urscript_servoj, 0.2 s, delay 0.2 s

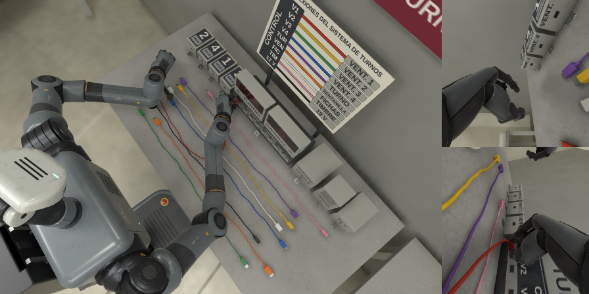R joints 44 5 -65 55 -24 -17 25, 663 163 865, 73 1 -68, 22 95 24, 2, tips 14 33 123, 24 58 125, 6 45 63, -14 43 56. L joints 4 65 -36 109 -13 -79 58, 522 473 931, 2 70 -71, -94 -23 -25, 23, tips 17 -19 123, 26 -73 125, 6 -44 75, -13 -41 67. Torso joints 714. Base. Camera 289 -247 1982, 18 24 -95, 80 -60 0
servoj([0.7627, 0.0949, -1.1354, 0.9581, -0.4165, -0.2943, 0.4390]) # right
rq_move(249) # right
set_thumb([0.014, 0.033, 0.123]) # right
set_index([0.024, 0.058, 0.125]) # right
set_middle([0.006, 0.045, 0.063]) # right
set_ring([-0.014, 0.043, 0.056]) # right
servoj([0.0765, 1.1293, -0.6230, 1.8973, -0.2294, -1.3725, 1.0148]) # left
rq_move(194) # left
set_thumb([0.017, -0.019, 0.123]) # left
set_index([0.026, -0.073, 0.125]) # left
set_middle([0.006, -0.044, 0.075]) # left
set_ring([-0.013, -0.041, 0.067]) # left
set_torso([0.714])
set_base([0.000, 0.000, 0.0000])

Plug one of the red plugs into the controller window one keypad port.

servoj([0.7893, 0.1746, -1.1929, 1.1116, -0.3138, -0.3883, 0.4125]) # right
rq_move(229) # right
set_thumb([0.015, 0.026, 0.123]) # right
set_index([0.026, 0.065, 0.125]) # right
set_middle([0.006, 0.045, 0.065]) # right
set_ring([-0.014, 0.042, 0.058]) # right
servoj([0.1060, 1.0892, -0.6487, 1.8933, -0.2484, -1.4077, 1.0032]) # left
rq_move(195) # left
set_thumb([0.017, -0.018, 0.123]) # left
set_ring([-0.013, -0.041, 0.066]) # left
set_base([0.000, 0.000, 0.0002])
